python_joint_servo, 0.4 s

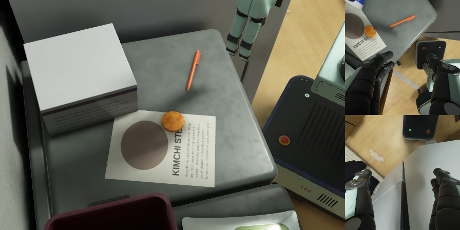R joints 103 -25 96 87 -29 106 -129, 490 -225 1154, 0 0 -100, 0 100 0, 152, tips 0 -92 177, 15 90 178, -15 90 178. L joints 23 -9 1 99 -49 100 38, 362 493 1111, 0 0 -100, 0 -100 0, 86, tips 0 76 180, 15 -33 185, -15 -33 185. Torso joints 404. Camera 213 1144 1810, 23 -48 -85, -86 -50 5
right.servo_j([1.791, -0.443, 1.680, 1.523, -0.498, 1.857, -2.253])
right.gripper.move(0.152)
right.move_thumb(0.000, -0.092, 0.177)
right.move_index(0.015, 0.090, 0.178)
right.move_middle(-0.015, 0.090, 0.178)
left.servo_j([0.398, -0.164, 0.010, 1.720, -0.864, 1.751, 0.659])
left.gripper.move(0.086)
left.move_thumb(0.000, 0.076, 0.180)
left.move_index(0.015, -0.033, 0.185)
left.move_middle(-0.015, -0.033, 0.185)
torso.move(0.404)

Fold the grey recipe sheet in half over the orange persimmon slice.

left.gripper.move(0.048)
left.move_thumb(0.000, 0.059, 0.179)
left.move_index(0.015, -0.010, 0.178)
left.move_middle(-0.015, -0.010, 0.178)
